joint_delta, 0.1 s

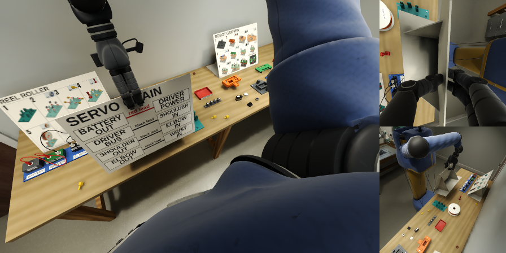R joints 120 30 -98 125 -78 43 7, 499 -51 1224, -31 0 -95, -95 1 31, 0, tips 0 -8 174, 15 11 177, -15 12 177. Torso joints 750. Base. Camera 119 -41 1555, 50 -29 -82, -50 -87 0

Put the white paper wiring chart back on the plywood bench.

R506491487497517499507501t500521489i500478488m500481491 B500500500
